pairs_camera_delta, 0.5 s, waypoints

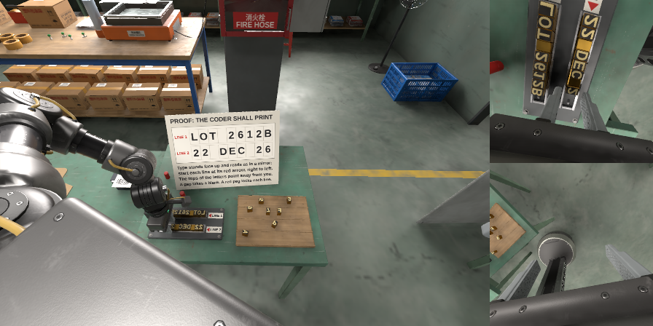R 463 132 343, 0 64 77, 88 36 -30, 110. L -258 213 743, 0 64 77, -2 77 -64, 33. Base. Head 28 50. Camera 743, 0 -64 -77

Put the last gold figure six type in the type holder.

R: position x=+0 y=+0 z=+0 | L: position x=+38 y=-25 z=-13 rotation rx=-0.4 ry=-8.6 rz=-10.3 | base forward=+0 left=+0 turn_left=+0.0 | head pan=-0.1 tilt=+0.0
